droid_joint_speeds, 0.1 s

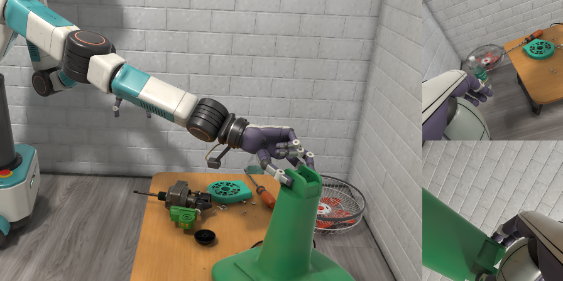R joints 91 52 -73 23 -51 -5 60, 770 -774 540, 29 -92 -28, 95 30 0, 36, tips 15 20 122, 24 71 123, 4 71 123, -8 29 64, -17 31 57. L joints 30 1 -44 123 -8 -87 48, 483 -99 422, -7 -33 -94, -100 4 6, 88, tips 15 4 122, 21 -98 120, 4 -99 123, -13 -100 119, -28 -98 101. Torso joints 7. Camera 435 -1469 951, 20 89 -41, 98 -20 4

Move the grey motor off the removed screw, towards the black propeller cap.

[0.08, 0.07, -0.30, 0.12, 0.37, -0.07, -0.14, 0.77, 0.000, 0.000, 0.000, 0.000, 0.000, 0.000, 0.000, 0.000, 0.000, 0.000, 0.000, 0.000, 0.000, 0.000, 0.000, 0.00, 0.00, 0.00, 0.00, 0.00, 0.00, 0.00, 0.06, 0.000, 0.000, 0.000, 0.000, 0.000, 0.000, 0.000, 0.000, 0.000, 0.000, 0.000, 0.000, 0.000, 0.000, 0.000, 0.000]
